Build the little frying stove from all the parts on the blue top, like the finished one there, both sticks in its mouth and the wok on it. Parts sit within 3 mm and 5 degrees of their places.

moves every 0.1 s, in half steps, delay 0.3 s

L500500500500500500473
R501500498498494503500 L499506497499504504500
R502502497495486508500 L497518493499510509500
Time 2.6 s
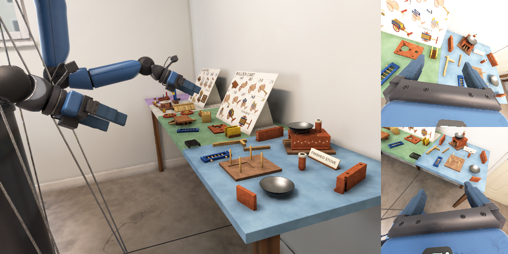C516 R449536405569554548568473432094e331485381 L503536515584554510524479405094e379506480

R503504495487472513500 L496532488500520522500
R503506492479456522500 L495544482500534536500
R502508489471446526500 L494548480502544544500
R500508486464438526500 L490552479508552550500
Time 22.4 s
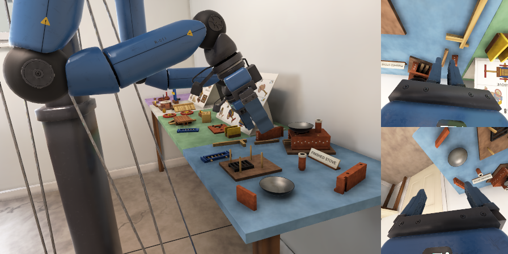C516 R537539386546589497506500600094e440500353 L555576494541591505487500599020e455507474

L500502500
hold
hold
hold
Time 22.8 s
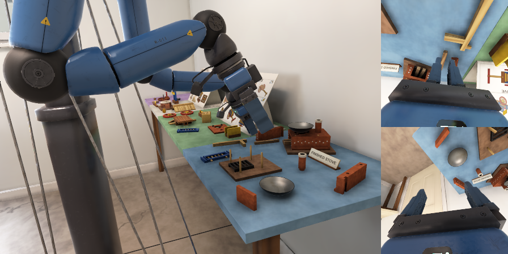C516 R537539386546589497506500600094e440500353 L557580495541591505486500599020e457507475

L504510501502502501500
L510520501502506501500
L517530501
L519538503
L516536503
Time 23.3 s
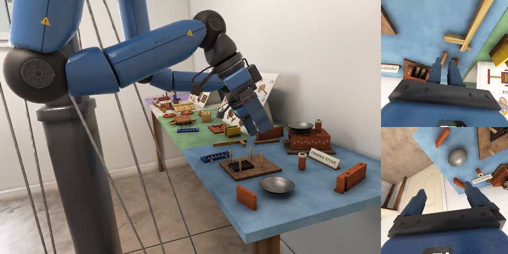C516 R537539386546589497506500600094e440500353 L557582495540591506488499599020e459507475

L512526502498500499490
L507516501
L503508500500500500500
hold
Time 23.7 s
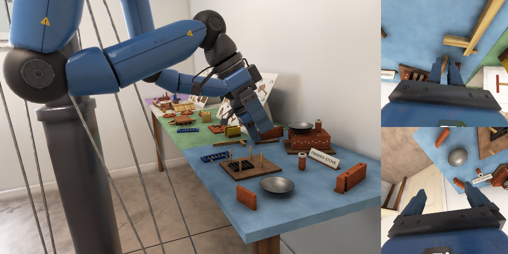C516 R537539386546589497506500600094e440500353 L561589495540591505489500599020e465506476

L500500500
hold
L500500500500500500497
hold
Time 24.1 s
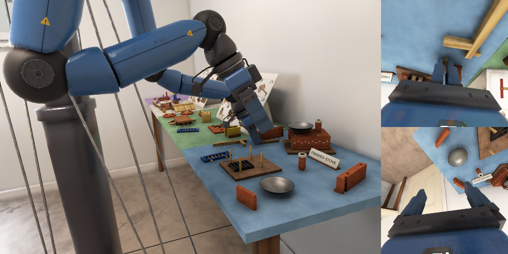C516 R537539386546589497506500600094e440500353 L562591495540591504489500599011e466506477

hold
L500486500
L497468497
L490446484500498500500
L477434465500496500500
L460438442500496500500
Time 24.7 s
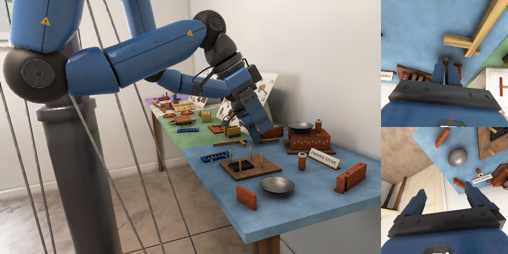C516 R537539386546589497506500600094e440500353 L561588495540591504489500599011e464506476

L446450421500494500500
L438462409500494500500
L435472406500494500500
L434482405500492500500
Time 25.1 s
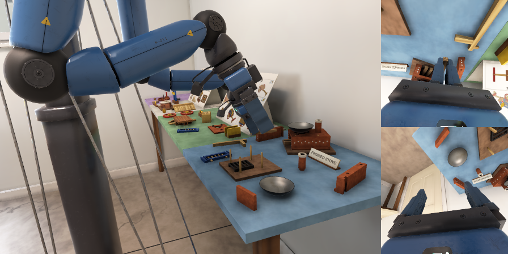C516 R537539386546589497506500600094e440500353 L553575483540591506485500599011e451506475

L435488403497492500500
L435494403497494500500
L435502403499494502500
L440514410499494502500
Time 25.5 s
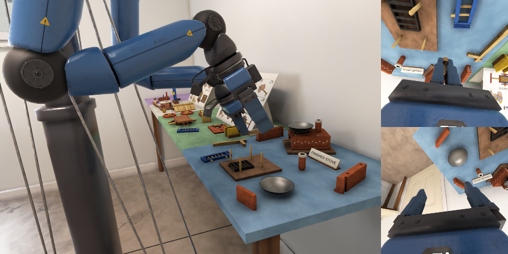C516 R537539386546589497506500600094e440500353 L539570463540591509480499598011e440504481

L447528424
L464544446500498500500
L480552470
L492542488
